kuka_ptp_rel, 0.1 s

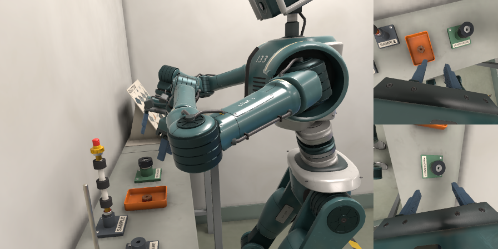R joints 71 31 -67 110 -116 94 138, 477 -74 147, 31 14 -94, 87 36 34, 77. L joints 74 42 -75 129 -117 91 63, 407 104 136, 35 -13 -93, -33 -94 1, 42. Torso joints 412. Base. Camera 235 903 441, 12 -96 -26, -99 -11 -8

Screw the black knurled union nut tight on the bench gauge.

R: PTP_REL {A1 -0.01, A2 0.63, A3 0.18, A4 0.91, A5 -0.17, A6 -0.24, A7 -0.29}
